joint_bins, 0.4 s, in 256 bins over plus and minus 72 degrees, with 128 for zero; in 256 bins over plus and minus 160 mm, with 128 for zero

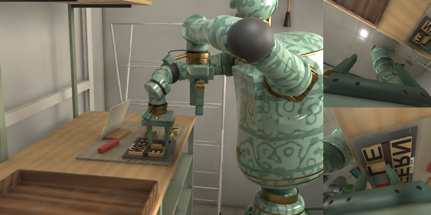R joints 88 25 -90 108 119 -118 47, 427 -93 55, -3 -13 -99, 97 -24 0, 50. L joints 133 51 -97 135 -97 108 -133, 332 185 254, 0 0 -100, 0 -100 0, 110. Torso joints 279. Camera 485 1246 494, -5 -97 -22, -100 5 0

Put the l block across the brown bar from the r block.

126 127 128 127 125 129 127 97 128 128 128 128 128 128 128 255 128
